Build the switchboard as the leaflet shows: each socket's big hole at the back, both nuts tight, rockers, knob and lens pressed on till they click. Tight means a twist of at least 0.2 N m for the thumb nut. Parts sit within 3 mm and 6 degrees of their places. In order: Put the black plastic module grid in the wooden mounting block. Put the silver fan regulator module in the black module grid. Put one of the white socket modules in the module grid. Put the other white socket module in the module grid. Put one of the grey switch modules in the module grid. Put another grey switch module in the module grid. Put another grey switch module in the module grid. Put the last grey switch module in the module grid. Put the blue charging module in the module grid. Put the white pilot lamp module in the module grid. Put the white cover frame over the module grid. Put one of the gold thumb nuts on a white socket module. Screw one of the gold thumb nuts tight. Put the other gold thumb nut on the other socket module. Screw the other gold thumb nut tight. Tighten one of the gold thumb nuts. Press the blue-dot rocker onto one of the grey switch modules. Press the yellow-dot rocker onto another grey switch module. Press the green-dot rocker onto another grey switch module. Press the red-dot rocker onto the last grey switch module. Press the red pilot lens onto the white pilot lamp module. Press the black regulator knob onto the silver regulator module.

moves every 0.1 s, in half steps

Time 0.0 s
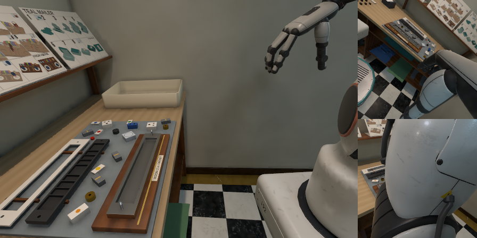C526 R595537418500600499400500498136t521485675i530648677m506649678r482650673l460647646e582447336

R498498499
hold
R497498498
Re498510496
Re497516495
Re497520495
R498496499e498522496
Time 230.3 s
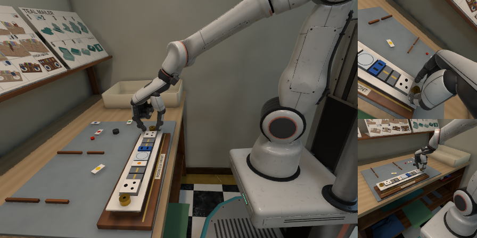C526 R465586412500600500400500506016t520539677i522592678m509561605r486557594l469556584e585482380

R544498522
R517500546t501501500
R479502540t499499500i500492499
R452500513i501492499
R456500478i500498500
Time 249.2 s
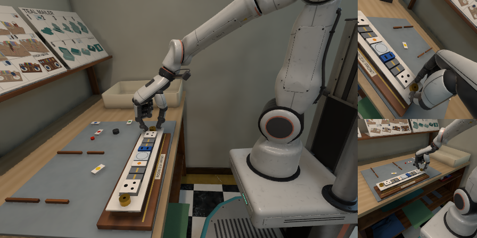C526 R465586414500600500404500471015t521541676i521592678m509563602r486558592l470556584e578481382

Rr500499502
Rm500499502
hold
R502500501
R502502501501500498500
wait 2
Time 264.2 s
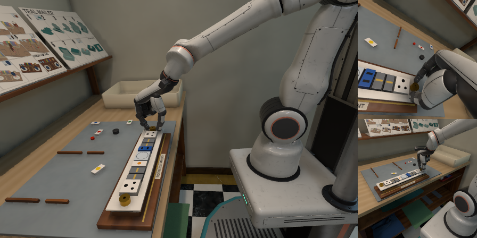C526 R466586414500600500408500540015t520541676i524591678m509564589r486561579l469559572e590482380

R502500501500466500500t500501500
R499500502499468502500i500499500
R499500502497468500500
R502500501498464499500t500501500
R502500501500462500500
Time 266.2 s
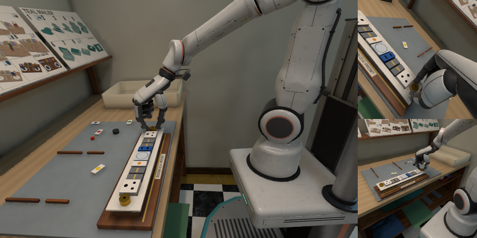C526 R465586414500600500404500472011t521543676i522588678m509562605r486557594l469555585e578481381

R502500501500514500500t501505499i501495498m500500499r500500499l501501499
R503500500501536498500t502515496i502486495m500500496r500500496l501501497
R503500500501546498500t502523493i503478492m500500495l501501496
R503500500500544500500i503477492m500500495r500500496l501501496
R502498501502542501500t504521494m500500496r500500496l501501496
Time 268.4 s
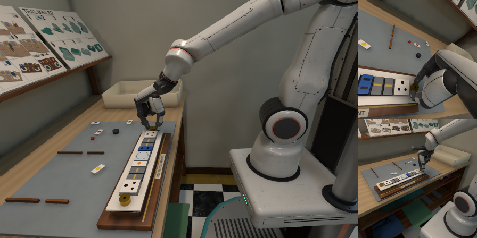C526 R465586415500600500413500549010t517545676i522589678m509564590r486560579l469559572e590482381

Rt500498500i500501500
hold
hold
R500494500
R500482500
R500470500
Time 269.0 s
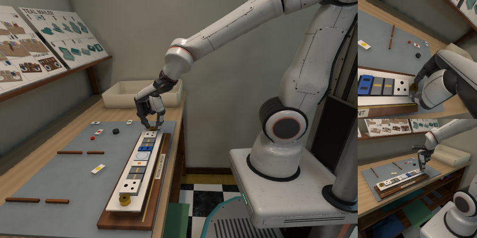C526 R465584415500600500413500550012t517544676i522590678m509564590r486560579l469559572e590483380

R502466501t501499500i499501499m500500503r500499502l500499502
R502474501t502498501i499501500m500497506r500498506l501498505
R500486500t503498501i499502500m500498510l502496506
Rm500500507r500498509l501498507
Rt502499500m500500504
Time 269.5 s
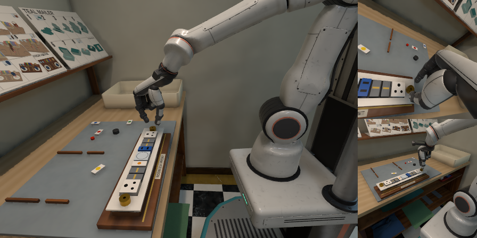C526 R466579415500600500413500550014t520541676i522592678m509561599r486558587l470555579e592483380

Rm500500503r500500506l500501504
R500500500498494499500m500500503r500500503l500500503
R500500500498480499500m499500503
R502500501500468500500m499500503r500500501
R500498503500464503500m500501503l501500501
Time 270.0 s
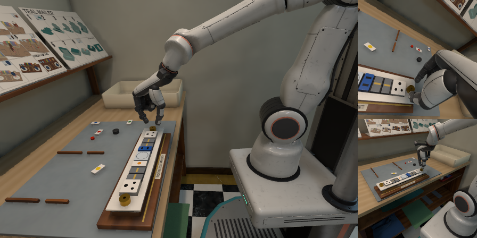C526 R466579414501600500408501540015t521541676i522592678m509561603r486557593l469556584e592483379

R500498503499462502500
R500498503500462500500
R499498502499462502500
R500500500497460500500
R502500501497458500500
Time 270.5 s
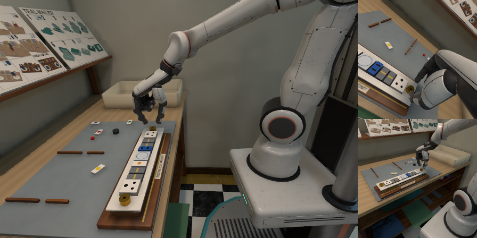C526 R466579414501600501400501501015t521541676i522592678m509562605r486557594l470556585e587482378

R500500503499458502500
R499498502499458502500
R500510500498472499500
R502524501
R502530501498498499500
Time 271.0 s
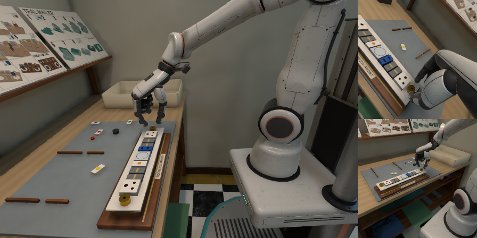C526 R465581415500600501404500472015t521541676i522592678m509562605r486557594l470556585e580481380

R502526501
R502518501
R500512500
hold
hold
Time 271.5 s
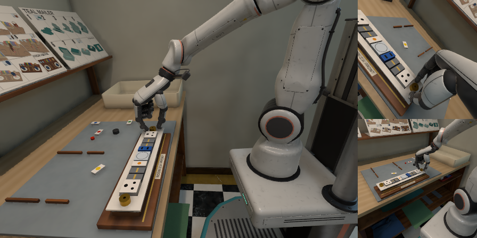C526 R465586415500600500404500472015t521541676i522592678m509562605r486557594l470556585e577481382

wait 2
Rt500504500i500497500
Ri500496500
Rt500504500i500496500
Rt500503500i500496500
Rt500499500i500499500
Rt501506498i501493498m499500499r500500499l500500499
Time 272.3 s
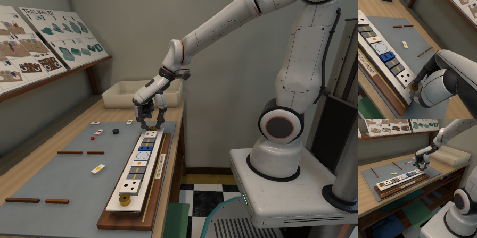C526 R465586415500600500404500472009t521544677i522588678m509562605r486557594l470556585e578481382

Rt502516495i503485495m500500496r500500496l500500496
Rt502524492i504477492m500500495l501500496
R500500500500508500500m500500495r500500496l501501496
R501500498500530500500m500500496r500500496l501501496
R503498500500538500500t503523493m500500496r500500496
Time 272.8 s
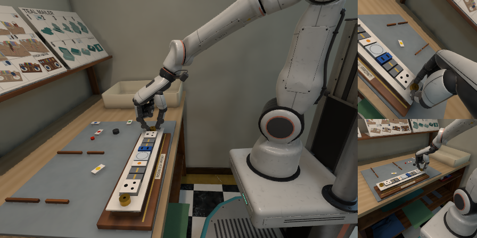C526 R465586414501600500401501485007t519546676i523586677m509562598r486557587l470557578e580481380

R502498501502522501500t505523493m500500496r499501496l500501497
Rt507523493m500500496r499501496l500501497
Rm500500496r500501496l500501497
Rm500500496r500501497l500501497
R502500501500508500500t508523493m500501496r500502497
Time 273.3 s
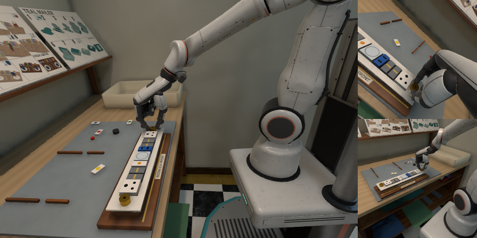C526 R465586414500600500400500492007t518546676i523586678m509563591r486558581l469559573e582481379

R502500501500524500500
R502500501500536500500
R502500501500528500500t509523493m500501499r499502499l500501499
hold
hold
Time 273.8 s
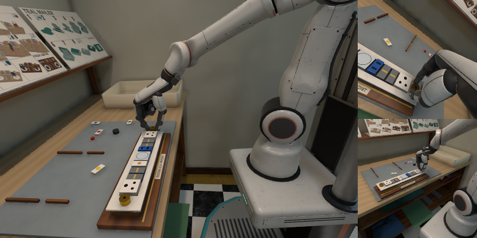C526 R465586414500600499401500511007t522547676i523586678m509564589r486561579l469560572e586482379

R502500504503516500500
R502500504501530498500
R502500504500532500500
R502500504502522501500
hold
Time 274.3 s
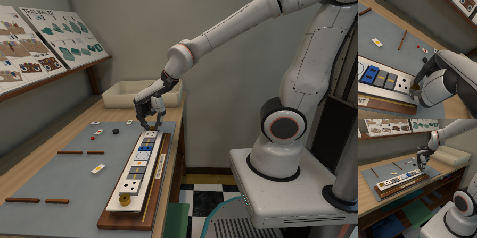C526 R465586414500600499405500530007t521547676i523586678m509564589r486561579l469560572e589482379

hold
hold
R503500505501516498500
R503500505500530497500
R503500502500532500500
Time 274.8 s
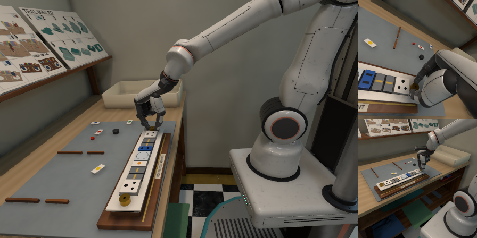C526 R465586414500600499409500541007t521547676i523586678m509564589r486561579l469560572e589482380

R502500501501522498500
R502500501501510498500
Rt508522493
hold
Rt507518494i502483494
Rt502507498i500493498
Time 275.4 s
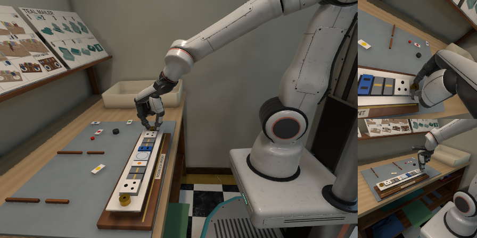C526 R465586414500600500413500549007t520547676i523586678m509564589r486561579l469560572e590482381

Rt500499500i500501500
Rt500499500i500501500
Rt500499500i500501500
Rt500498500i500502500
hold
Rt501498500i500502500
R500500500500498500500t501498500
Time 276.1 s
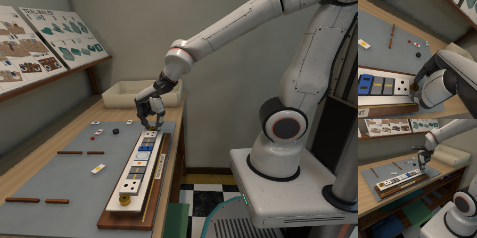C526 R466586415500600500413500550012t520544676i523590678m509564589r486561579l469560572e590482381

R500500500500486500500
R500500500500474500500
R502500501500468500500
R502500501500468500500
R500500500499468502500t500501500
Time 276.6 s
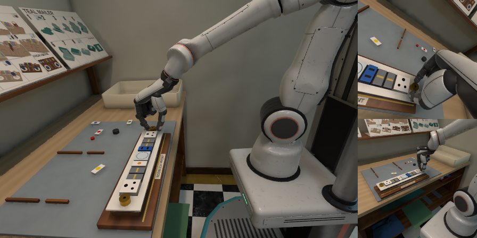C526 R466586415501600501405500532014t520543676i523591678m509564589r486561579l469560572e589482379

R499500502497466500500
R500500503498466499500
R502500501500464500500t500499500m500500501r500500501l500500501
R500500500499460502500m500499502r500499501l500499501
R500500500497460500500i500499500
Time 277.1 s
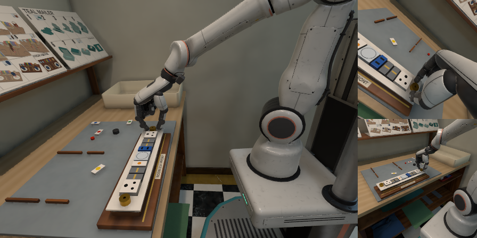C526 R466586415500600501400500499013t520543676i523591678m509564589r486561580l468560573e583481379

R499500502498460499500t500499500i499500500m500498507r500497504l500500503
R500500503499466502500m500499507r500497504l500500504
R502500504497482500500t501499501i499501500m500500506r500499508l501497506
R502502504498496499500m499501505r500500506l501499504
Rm499501505r500499504l502497505
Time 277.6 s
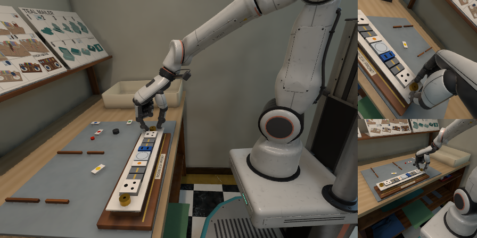C526 R466586415500600500404500472015t521541676i522592678m509562598r486557588l469557579e577481382

Ri499500500m500500503r500500503l501498504
Rt500499500m500500503r500500503l501499504
hold
Rt500505500i500497500m500499504r500500502
Ri500496500
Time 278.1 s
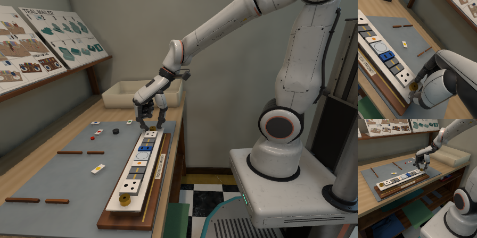C526 R465586415500600500404500472015t521541677i522592678m509562603r486557593l470556584e577481382

Rt500505500i500496500
Rt500505500i500495500
R500502500500508500500t500502500i500499500
R503502500500528500500t501509497i502491497m500501498r500500499l500500499
R503502500500544500500t502521493i503480493m500500496r500500496l500500496
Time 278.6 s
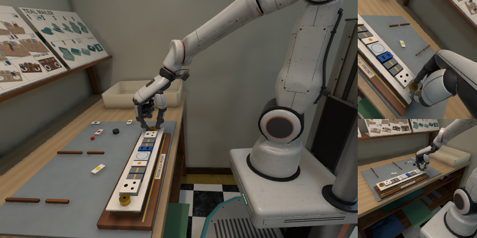C526 R465586415500600500403500477008t521546677i522589678m509561606r486557593l470556584e580481381

R503502500500546500500t504532488i505469488m500499495r500500496l501501496
R503502500503544500500t506531488m500500495r500500496l501501496
R502500501503540500500m500500495r500500496l501501497
R501500498500536500500t509530489m500500496r500501496l501501497
R500500497501534498500m500500496r500501496l500501497
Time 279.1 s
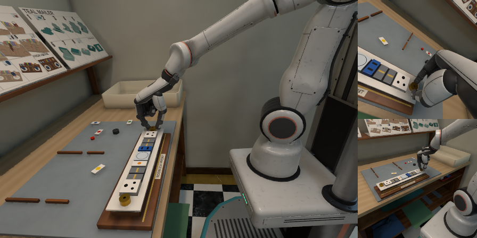C526 R466586416500600499401500517004t517549676i522586677m509562598r486557587l470557578e587482378

R501500496503532500500t511530489m500500496r500501496l500501497
R501500496503534500500t512530489m500500496r500501496l500501497
R500500497500536500500t514530489m500500496l500501497
R500500497500530500500m500501496r499502498
hold
